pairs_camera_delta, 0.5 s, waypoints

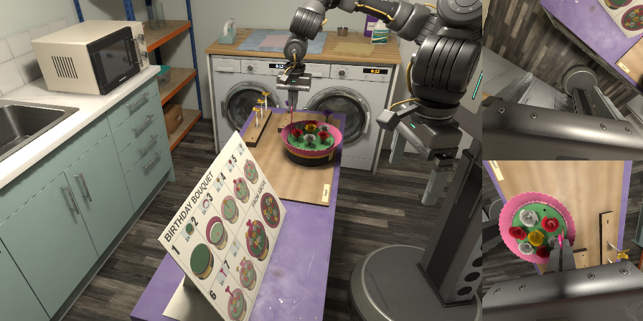R 180 -187 1217, 3 82 57, -96 -13 25, 2. L 309 29 627, 4 82 57, -11 -56 82, 110. Camera 739, -4 -82 -57

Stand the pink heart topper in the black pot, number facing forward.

R: position x=+0 y=+5 z=+3 rotation rx=-0.2 ry=+0.2 rz=-0.5 grip=-2 | L: position x=-1 y=+0 z=+0 rotation rx=+0.0 ry=-0.4 rz=-0.3
